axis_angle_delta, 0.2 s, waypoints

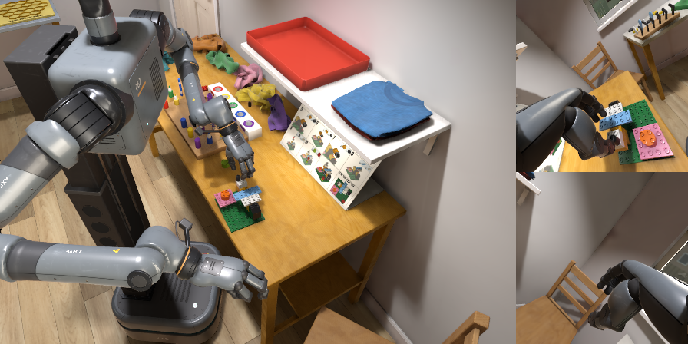R 419 -412 297, 47 -6 -88, 87 -15 47, 44, tips 17 16 124, 26 77 125, 6 77 125, -13 40 67. L 334 82 144, 3 -6 -100, -74 67 -6, 44, tips 16 -17 124, 26 -77 125, 6 -77 125, -13 -41 66. Base. Camera 465 -776 1045, -5 69 -72, 100 8 1

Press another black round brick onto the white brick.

right position: 0.0 -0.1 0.0; rotation: 0.22 0.83 -0.50 0.2; gripper: 4.5; thumb: 0.0 -0.1 0.0; index: 0.0 0.0 0.0; ring: 0.0 0.0 -0.1
left position: 1.4 -1.2 -0.2; rotation: -0.44 -0.90 0.00 2.9; gripper: 4.4; thumb: 0.0 0.0 0.0; index: 0.0 0.0 0.0; middle: 0.0 0.0 0.0; ring: 0.0 0.0 0.0
